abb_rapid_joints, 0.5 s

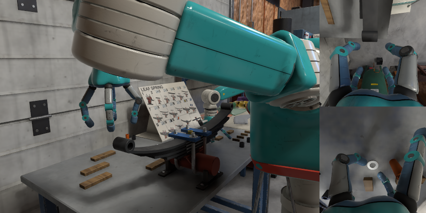R joints 50 70 -64 111 -105 76 -72, 402 -338 7, 0 1 -100, 56 -83 -1, 36, tips 0 -25 111, 96 0 109, 0 25 111, -96 0 109. L joints 72 89 -49 117 -73 100 -93, 376 367 262, -1 -1 -100, -78 -63 1, 77, tips 0 45 123, 45 0 123, 0 -45 123, -45 0 123. Torso joints 427. Base. Camera 18 755 381, 51 -84 -17, -86 -52 -3
T_ROB_R: MoveAbsJ [49.7,70.2,-64.0,111.3,-104.6,76.4,-72.2], vmax, fine, tool0;
T_ROB_R: g_MoveTo 36.2;
T_ROB_R: Set_thumb [0.0,-25.0,110.9];
T_ROB_R: Set_index [95.9,0.0,108.9];
T_ROB_R: Set_middle [0.0,24.6,110.9];
T_ROB_R: Set_ring [-95.9,0.0,108.9];
T_ROB_L: MoveAbsJ [71.5,88.7,-49.2,117.2,-72.9,99.5,-93.0], vmax, fine, tool0;
T_ROB_L: g_MoveTo 76.8;
T_ROB_L: Set_thumb [0.0,45.0,122.8];
T_ROB_L: Set_index [44.8,0.0,123.2];
T_ROB_L: Set_middle [0.0,-45.2,123.2];
T_ROB_L: Set_ring [-45.4,0.0,123.2];
Set_torso [427.3];
Set_base [0.0,0.0,0.0];

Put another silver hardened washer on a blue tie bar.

T_ROB_R: MoveAbsJ [49.3,69.7,-64.3,110.8,-105.3,75.8,-72.3], vmax, fine, tool0;
T_ROB_R: g_MoveTo 36.5;
T_ROB_R: Set_thumb [0.0,-25.2,110.8];
T_ROB_R: Set_index [95.4,0.0,108.5];
T_ROB_R: Set_middle [0.0,24.8,110.9];
T_ROB_R: Set_ring [-95.3,0.0,109.2];
T_ROB_L: g_MoveTo 76.5;
T_ROB_L: Set_thumb [0.0,45.4,122.8];
T_ROB_L: Set_index [44.5,0.0,123.2];
T_ROB_L: Set_middle [0.0,-45.0,123.2];
T_ROB_L: Set_ring [-45.0,0.0,123.2];
